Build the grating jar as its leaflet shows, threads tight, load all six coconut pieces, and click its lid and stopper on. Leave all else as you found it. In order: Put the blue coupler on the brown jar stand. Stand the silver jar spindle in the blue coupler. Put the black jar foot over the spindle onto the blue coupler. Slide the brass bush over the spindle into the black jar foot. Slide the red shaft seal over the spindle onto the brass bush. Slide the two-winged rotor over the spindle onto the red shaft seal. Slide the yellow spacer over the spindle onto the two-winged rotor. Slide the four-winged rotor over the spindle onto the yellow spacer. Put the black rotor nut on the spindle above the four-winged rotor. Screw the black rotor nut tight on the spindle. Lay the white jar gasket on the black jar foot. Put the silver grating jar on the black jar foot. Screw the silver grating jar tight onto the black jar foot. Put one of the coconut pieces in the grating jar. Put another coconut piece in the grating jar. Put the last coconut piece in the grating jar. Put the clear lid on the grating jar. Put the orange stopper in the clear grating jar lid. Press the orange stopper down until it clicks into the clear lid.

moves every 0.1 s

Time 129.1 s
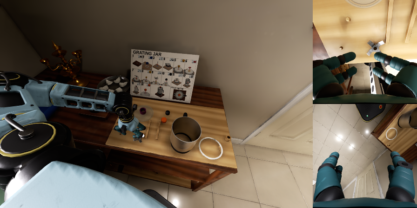C549 R607537258500600500453500588112t519434631i519566631m481566631r481434631e612518191 L473641325499600500596501472033t519525609i519475609m481475609r481525609e403558314 E533549

L518522483
L508514492
hold
hold
L500501499
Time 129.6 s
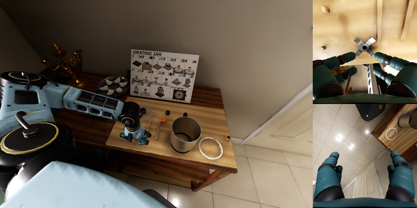C549 R607537258500600500452500588112t519434631i519566631m481566631r481434631e612518191 L478647321500600500596500471033t519525609i519475609m481475609r481525609e408561318 E533549

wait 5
L499500500
hold
hold
hold
L499509500e506499505
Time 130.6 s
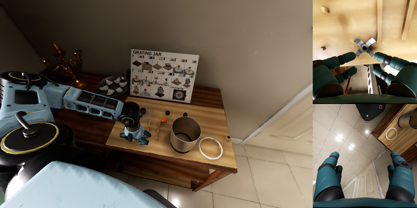C549 R607537258500600500453500588112t519434631i519566631m481566631r481434631e612518191 L478647321500600500596500471033t519525609i519475609m481475609r481525609e408561318 E533549

L499518502e509502507
L500523502500499500500e510505508
L500522501e509508506
L500515500
hold
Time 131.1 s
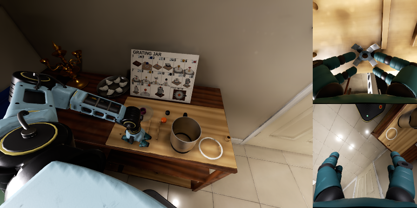C549 R607537258500600500453500588112t519434631i519566631m481566631r481434631e612518191 L478655322500600500596500472033t519525609i519475609m481475609r481525609e411563321 E533549

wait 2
L499500499
hold
Lt500490500i500510500m500510500r500490500
Lt500496498i500506497m500506497r500494497
Lt500497500i500504500m500503500r500496500
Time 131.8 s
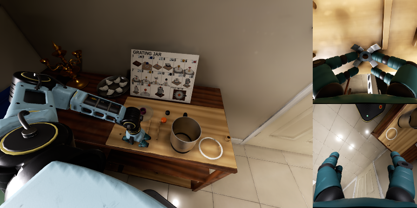C549 R607537258500600500453500588112t519434631i519566631m481566631r481434631e612518191 L478656322500600500596500472022t519519609i519481609m481481609r481519609e411563321 E533549

Lt500496500i500505500m500505500r500495500
Lt500494498i500507497m500507497r500493497
Lt500496500i500504500m500504500r500496500
Lt500497498i500505497m500504498r500496498
Lt500494495i500510493m500507495r500493495
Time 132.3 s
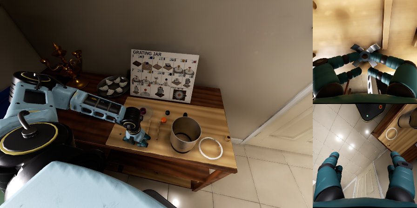C549 R607537258500600500453500588112t519434631i519566631m481566631r481434631e612518191 L478656322500600500596500472018t519517609i519483609m481486608r481514607e411563321 E533549

Lt500492494i500513491m500509493r500491493
Lt500494496i500511493m500506496r500494496
Lt500493497i500511494m500503500r500497500
Lt500494497i500510495m500499502r500501502
Lt500495497i500509495m500498502r500502502
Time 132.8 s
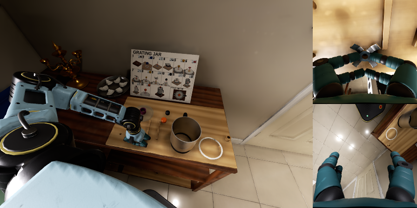C549 R607537258500600500453500588112t519434631i519566631m481566631r481434631e612518191 L478656322500600500596500472016t519516608i519484609m481493604r481507604e411563321 E533549

Lt500495498i500508496m500498502r500503502
L500498499t500496499i500506497m500497502r500503502
L499489500t500497499m500497502r500503502
L496480503500499500500
L481472514500493500500i500505497m500498501r500502501
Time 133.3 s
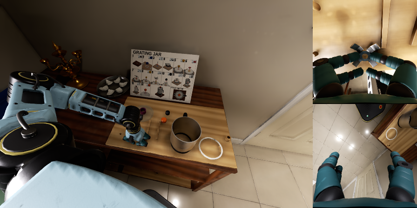C549 R607537258500600500453500588112t519434631i519566631m481566631r481434631e612518191 L478654322500600500596500472017t519517609i519483609m481490606r481510606e410562320 E533549

L465468527500486500500
L451467538500481500500
L443468543500478500500i500506497
L440469546500476501500
L439470547500475501500t500496498m500501500r500499500
